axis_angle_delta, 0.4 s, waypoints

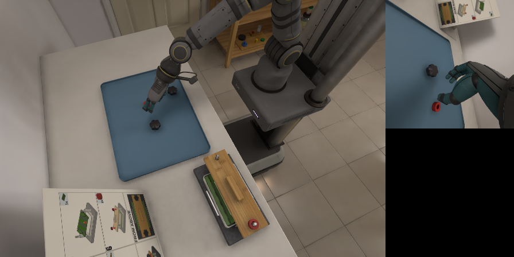R 553 -4 80, 17 -26 -95, 84 54 0, 38, tips 12 14 104, 20 65 105, 5 64 105. Base. Camera 598 447 674, -19 -45 -87, -92 38 1

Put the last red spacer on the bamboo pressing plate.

position: 1.2 -4.5 -0.3; rotation: -0.19 -0.02 -0.98 4.5; gripper: 3.8; thumb: 0.0 0.0 0.0; index: 0.0 0.1 0.0; middle: 0.0 0.0 0.0
base: 0.0 0.0 0.0
